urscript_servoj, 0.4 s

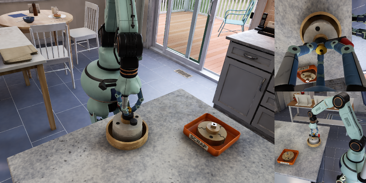R joints 25 23 102 2 52 -157, 444 -203 135, -1 0 -100, -66 75 1, 24, tips 0 -17 146, 19 11 146, -18 12 146. Torso joints 322. Base. Camera 960 -570 617, -66 52 -53, 60 80 5
servoj([0.4336, 0.4044, 1.7801, 0.0374, 0.9034, -2.7434])
rq_move(211)
set_thumb([0.000, -0.017, 0.146])
set_index([0.019, 0.011, 0.146])
set_middle([-0.018, 0.012, 0.146])
set_torso([0.322])
set_base([0.000, 0.000, 0.0000])

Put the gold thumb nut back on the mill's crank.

servoj([0.4358, 0.4011, 1.7888, 0.0388, 0.8965, -1.8697])
rq_move(238)
set_thumb([0.000, -0.009, 0.142])
set_index([0.006, 0.007, 0.140])
set_middle([-0.005, 0.003, 0.140])
